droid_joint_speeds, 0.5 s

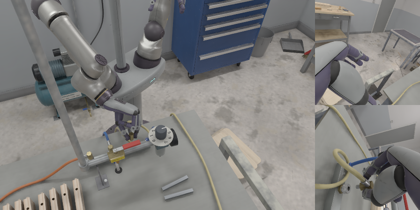R joints 10 -1 117 36 13 -110, 470 -364 1013, 51 -31 -80, 67 73 14, 0, tips 9 39 135, 24 63 137, 6 32 79, -11 28 71. L joints -78 -7 100 120 -90 -47, 253 42 1262, 55 -52 -66, -68 -74 2, 106, tips 17 12 136, 28 -115 137, 5 -116 138, -18 -116 134. Camera 891 -684 1754, -46 49 -74, 72 69 2

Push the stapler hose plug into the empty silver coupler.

[-0.44, -0.03, 0.52, 0.35, -1.21, 0.17, 1.00, 0.000, 0.000, 0.000, 0.000, 0.000, 0.000, 0.000, 0.000, 0.000, 0.000, 0.000, 0.000, 0.00, 0.00, 0.00, 0.00, 0.00, 0.00, 0.00, 0.000, 0.000, 0.000, 0.000, 0.000, 0.000, 0.000, 0.000, 0.000, 0.000, 0.000, 0.000]
